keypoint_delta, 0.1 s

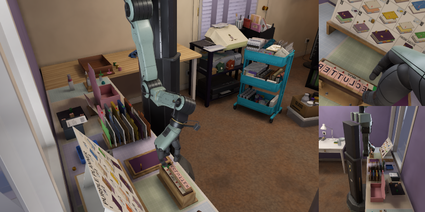R 20 765 774, 14 99 -8, -90 9 -42, 18, tips 19 31 149, 20 82 150, 8 54 84, -14 49 76. Base. Camera 888, -2 52 85, 100 4 0

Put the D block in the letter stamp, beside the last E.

R468494509501501508492502506t500500500i499500500m500500503r500499503 B500500500
